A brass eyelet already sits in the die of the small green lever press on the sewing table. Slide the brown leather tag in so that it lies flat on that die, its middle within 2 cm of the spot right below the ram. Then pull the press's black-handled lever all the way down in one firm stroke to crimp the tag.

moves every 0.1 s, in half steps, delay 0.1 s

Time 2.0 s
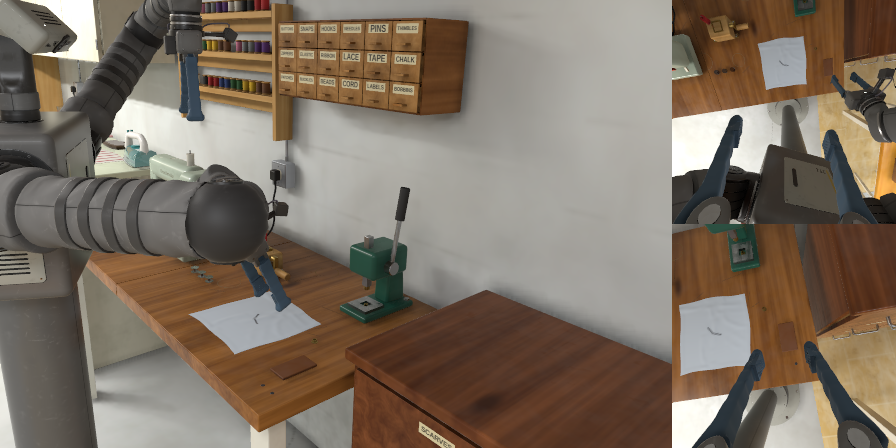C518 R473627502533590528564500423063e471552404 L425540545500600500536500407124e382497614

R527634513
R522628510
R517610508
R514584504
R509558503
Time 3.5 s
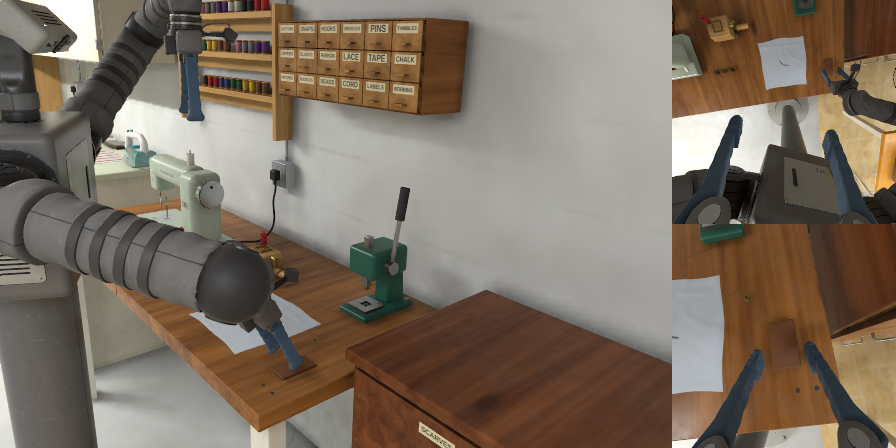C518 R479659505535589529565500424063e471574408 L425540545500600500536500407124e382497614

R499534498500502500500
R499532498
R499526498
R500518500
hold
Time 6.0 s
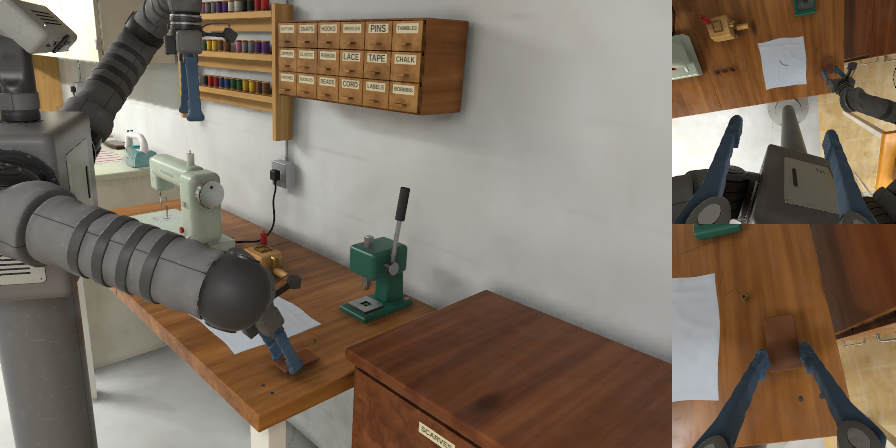C518 R481662508535589529564500423047e471578410 L425540545500600500536500407124e382497614

R553462589
R561478601
R563488607
R565494608
R565496608
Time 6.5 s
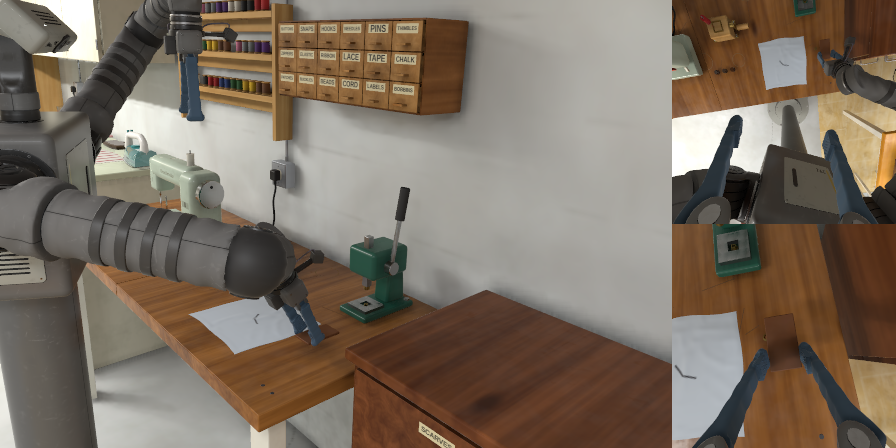C518 R492656526534589529564500423047e474574426 L425540545500600500536500407124e382497614

R563498602
R557500596
R548500578e489516576
R536500560
R524500539
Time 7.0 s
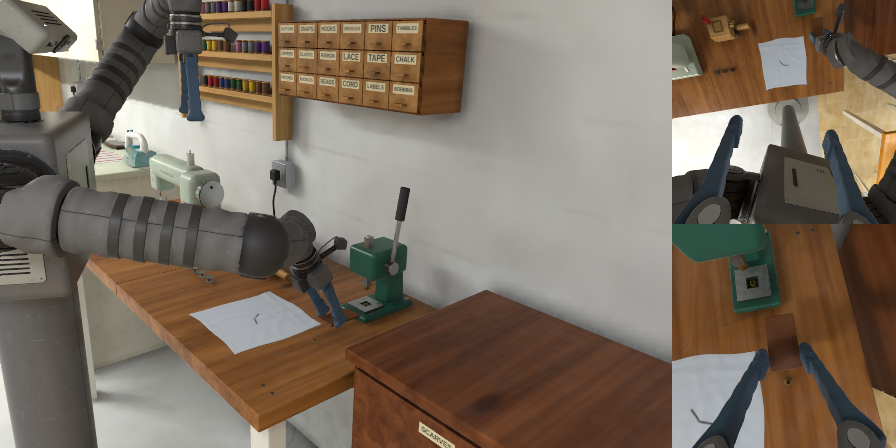C518 R504656546534589529564500423047e474575445 L425540545500600500536500407124e382497614

R516500525
R508500514
hold
hold
hold
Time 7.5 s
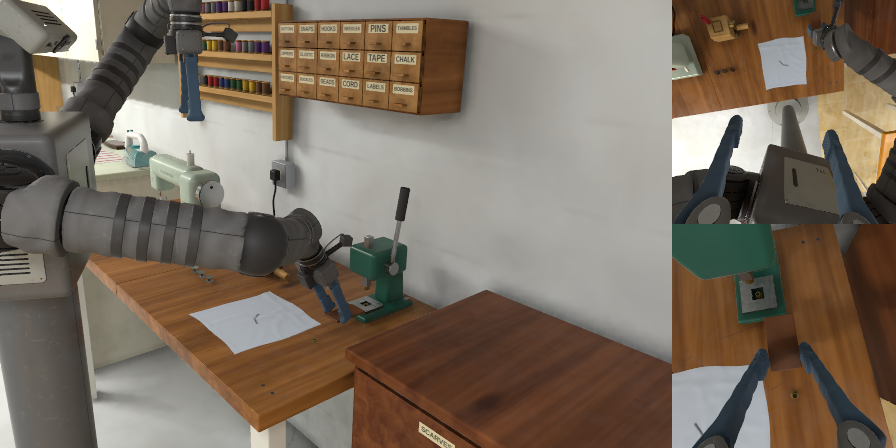C518 R507656550535589529564500423047e473576451 L425540545500600500536500407124e382497614

R513502521
R526506545
R545510576
R557512596
R557512596
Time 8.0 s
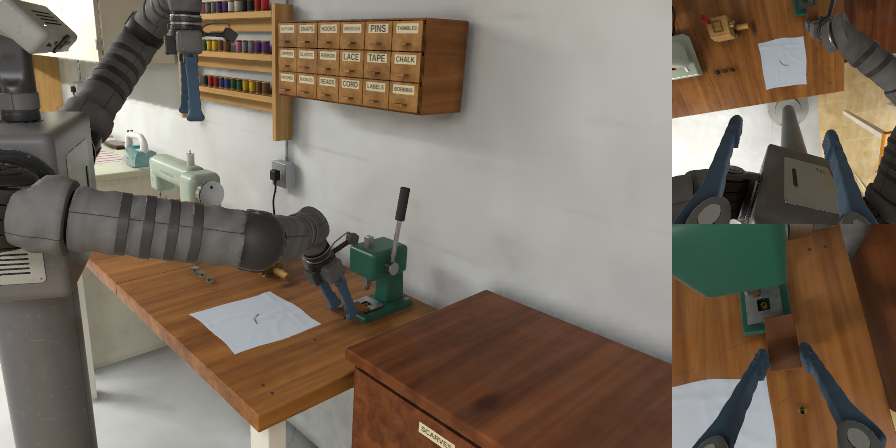C518 R511657558534589529564500423047e471578458 L425540545500600500536500407124e382497614

R550508583
R536508560
R525508541
R515508523
R508506512499500498515
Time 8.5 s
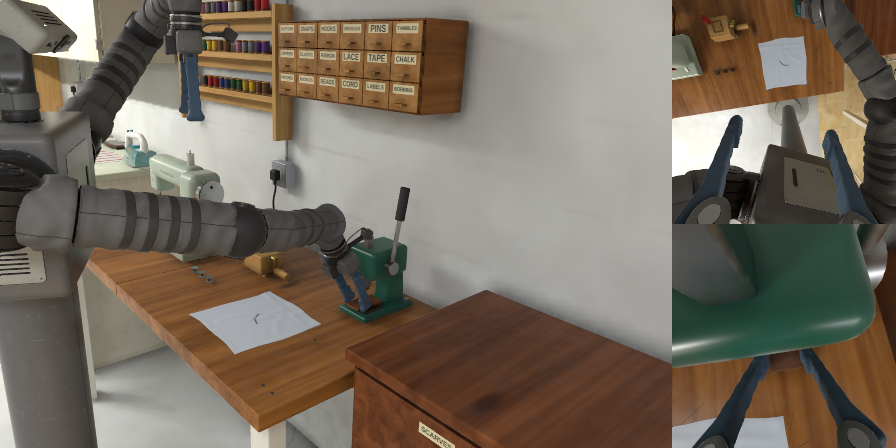C518 R520659572534589529564500423047e461581480 L425540545500600500536500407124e383497614

R504504505
hold
hold
hold
hold
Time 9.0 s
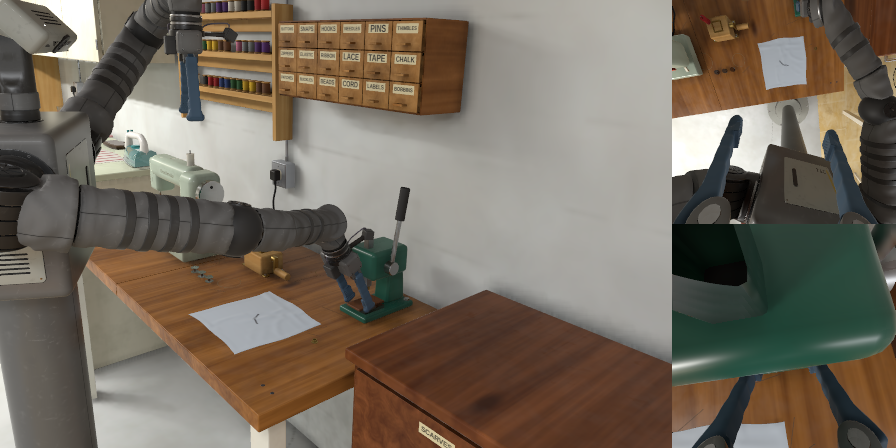C518 R520660573535589529564500423063e458581483 L425540545500600500536500407124e382497614

hold
hold
R483492486
R464480469
R442458446
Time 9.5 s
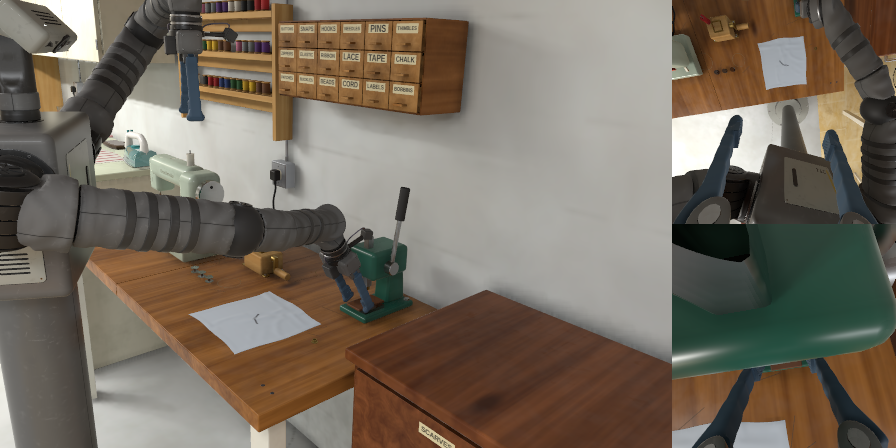C518 R519659572535589529564500423063e459581482 L425540546500600500536500407124e382497614

R435436434502500499500e566454383
R448410436505500496500
R472386448510500491500
R502368464513500488500
R520362477513500486500
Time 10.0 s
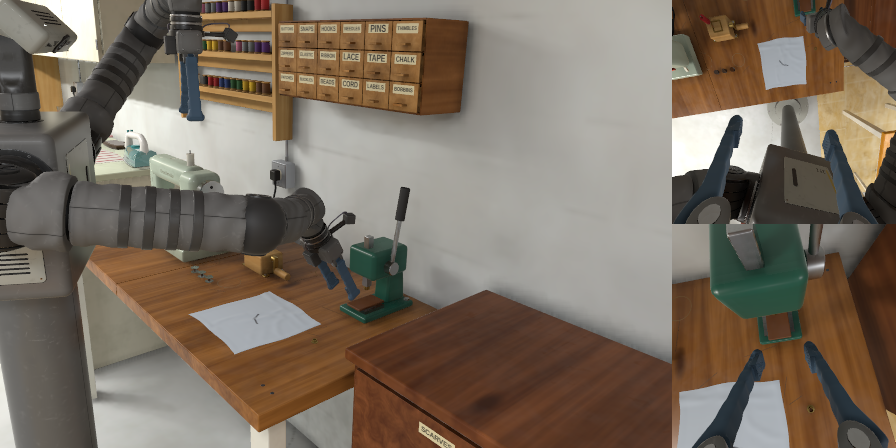C518 R510643561539586532564500423063e471572461 L425540545500600500536500407124e382497614

R533358484513500486500e515432452
R536358489513498486500e510436457
R541358492513498486500e508440462
R546362495514500483500e503442468
R556368506514500483500e501450481
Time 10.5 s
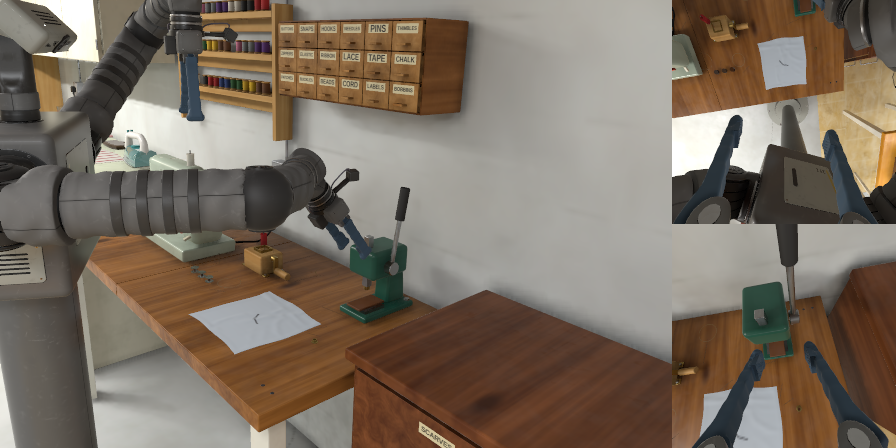C518 R517615558547579540565500424063e474558450 L425540545500600500536500407124e382497614

R568378519514500483500e498460501
R584394538511500486500e491470534
R595414553e484480567
R596440563
R592462565
